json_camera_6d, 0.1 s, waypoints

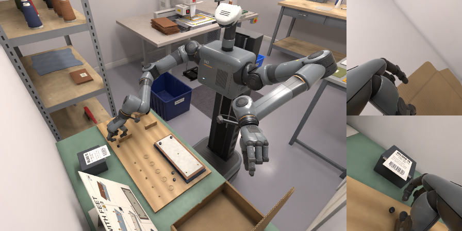R -295 122 1102, -1 75 66, -90 28 -34, 10, tips 17 28 107, 26 65 109, 6 43 74, -13 40 67. L 238 161 631, 1 100 -5, 2 5 100, 29, tips 17 -15 124, 26 -78 125, 6 -44 75, -13 -40 67. Base. Camera 884, -1 -75 -66
{"right": {"position": [-0.295, 0.122, 1.102], "rotation": [0.440, 0.594, -0.674, -0.898, 0.283, -0.337], "gripper": 0.010, "thumb": [0.017, 0.028, 0.107], "index": [0.026, 0.065, 0.109], "middle": [0.006, 0.043, 0.074], "ring": [-0.013, 0.040, 0.067]}, "left": {"position": [0.238, 0.161, 0.631], "rotation": [-1.000, 0.006, 0.015, 0.015, 0.047, 0.999], "gripper": 0.029, "thumb": [0.017, -0.015, 0.124], "index": [0.026, -0.078, 0.125], "middle": [0.006, -0.044, 0.075], "ring": [-0.013, -0.040, 0.067]}, "base": [0.000, 0.000, 0.000]}

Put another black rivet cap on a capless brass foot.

{"right": {"position": [-0.308, 0.133, 1.111], "rotation": [0.433, 0.594, -0.678, -0.901, 0.271, -0.338], "gripper": 0.012, "thumb": [0.018, 0.027, 0.107], "index": [0.026, 0.067, 0.110], "middle": [0.006, 0.044, 0.074], "ring": [-0.013, 0.040, 0.067]}, "left": {"position": [0.237, 0.161, 0.630], "rotation": [-1.000, 0.002, 0.019, 0.019, 0.038, 0.999], "gripper": 0.029, "thumb": [0.017, -0.015, 0.124], "index": [0.027, -0.078, 0.125], "middle": [0.006, -0.044, 0.075], "ring": [-0.013, -0.040, 0.066]}, "base": [0.000, 0.000, -0.001]}
